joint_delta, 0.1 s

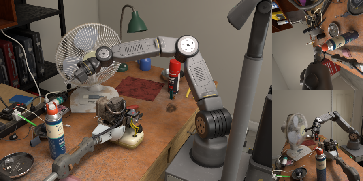R joints 43 43 79 92 4 25 34, 630 225 291, 46 78 -42, -16 -39 -91, 40. Torso joints 476. Base. Camera -178 1062 868, 43 -77 -47, -87 -50 1

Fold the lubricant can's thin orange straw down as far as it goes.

R545486532511512523497500 B500500500
